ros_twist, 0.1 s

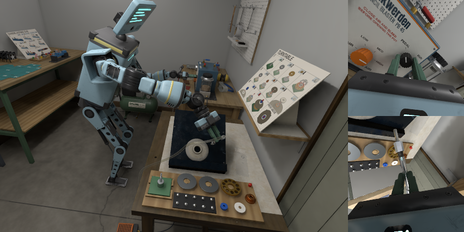R 700 -603 228, 57 -46 -68, 79 52 31, 12. L 663 399 193, 100 -6 1, -6 -86 50, 32. Base. Camera 471 -1318 756, 1 86 -51, 100 3 8

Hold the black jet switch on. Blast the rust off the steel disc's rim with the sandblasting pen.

right_twist: {linear: {x: -0.006, y: 0.082, z: 0.013}, angular: {x: 0.53, y: -0.11, z: -0.53}}
right_gripper: {position: 0.007}
left_twist: {linear: {x: 0.000, y: 0.000, z: 0.000}, angular: {x: 0.00, y: 0.00, z: 0.00}}
left_gripper: {position: 0.022}
cmd_vel: {linear: {x: 0.000, y: 0.000}, angular: {z: 0.00}}
